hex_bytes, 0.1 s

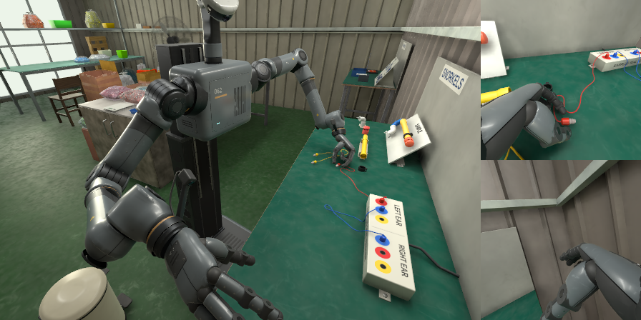R 21 317 180, 85 52 -3, 16 -32 -93, 96, tips 17 -13 122, 29 106 123, 6 107 125, -18 107 121. L 462 546 887, -43 79 -43, -83 -16 53, 13, tips 17 -26 124, 25 -66 125, 6 -44 75, -13 -40 66. Base. Camera 559, 0 51 86, 100 0 0

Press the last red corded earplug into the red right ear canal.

8008008008008008000008008008008008008008008008008008008008048057FB8057F4801EAF8007F380080080D800800800800800800800800800800
